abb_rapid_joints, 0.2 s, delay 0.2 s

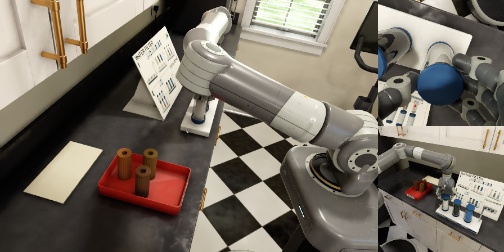R joints 10 76 -89 98 42 106 130, 343 -490 1083, 0 0 -100, 1 100 0, 53, tips 0 -40 176, 30 23 178, 0 37 178, -30 20 178. Torso joints 891. Camera 518 470 1640, -12 -79 -60, -99 4 14
MoveAbsJ [9.8,75.9,-89.1,97.8,42.5,105.6,130.0], vmax, fine, tool0;
g_MoveTo 52.9;
Set_thumb [0.0,-39.6,175.5];
Set_index [30.3,22.6,178.0];
Set_middle [0.0,36.7,177.7];
Set_ring [-30.3,19.7,177.9];
Set_torso [890.8];

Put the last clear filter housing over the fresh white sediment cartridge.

MoveAbsJ [9.7,78.3,-91.0,97.9,43.1,108.7,140.3], vmax, fine, tool0;
g_MoveTo 60.9;
Set_thumb [0.0,-43.9,175.7];
Set_index [30.3,27.9,178.1];
Set_middle [0.0,41.9,177.7];
Set_ring [-30.3,25.0,178.0];
